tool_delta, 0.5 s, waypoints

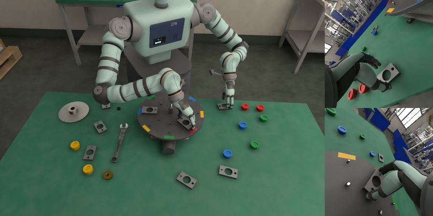R 95 721 644, 0 100 0, 65 0 -76, 63, tips 12 3 105, 18 79 107, 4 78 105. L 313 787 834, 0 100 0, -12 0 99, 55, tips 13 -5 105, 18 -73 106, 4 -73 105. Base. Camera 822, 0 70 71, 100 1 0

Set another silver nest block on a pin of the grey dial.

R500500504500500500487t500500500i500500500m500500500 L500500500500500500501t500500500i500500500m500500500 B500500500
